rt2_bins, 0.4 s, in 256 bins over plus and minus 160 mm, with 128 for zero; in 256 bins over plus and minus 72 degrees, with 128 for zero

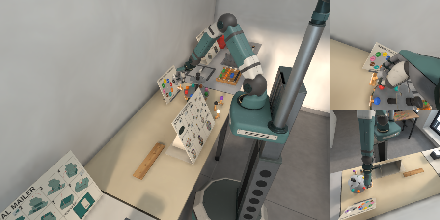R 503 -360 246, 0 1 -100, 75 -66 -1, 20, tips 15 27 124, 23 62 125, 6 62 125. Base. Camera 232 1128 1139, 20 -77 -61, -97 -26 1

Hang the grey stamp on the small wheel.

0 107 86 125 127 128 118 241 128 128 128 128 128 128 128 128 128 128 128 128
